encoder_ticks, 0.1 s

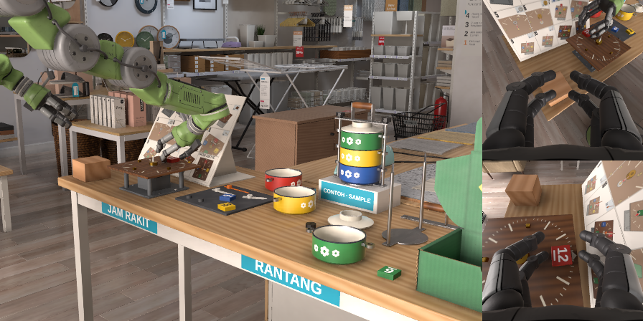R joints 8 45 16 12 80 -91 17, 687 -90 100, 17 76 -63, 98 -22 0, 54, tips 18 -35 146, 18 35 147, -18 35 147, -18 -33 146. L joints 24 -26 73 58 81 -104 55, 559 205 197, 53 -59 -62, -74 -67 0, 21, tips 18 18 147, 18 -18 147, -18 -18 147, -18 18 147. Torso joints 761. Base. Camera -661 -1199 462, 82 52 -22, 54 -84 0
2144,2565,2231,2184,2958,1012,2236,54,18,-35,146,18,35,147,-18,35,147,-18,-33,146,2323,1749,2880,2711,2972,869,2679,21,18,18,147,18,-18,147,-18,-18,147,-18,18,147,761,0,0,2048

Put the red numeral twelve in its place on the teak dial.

2144,2554,2245,2184,2959,1010,2239,54,18,-35,146,18,35,147,-18,35,147,-18,-35,146,2323,1749,2880,2711,2972,869,2679,21,19,18,146,18,-19,146,-18,-19,146,-18,18,146,761,0,0,2048
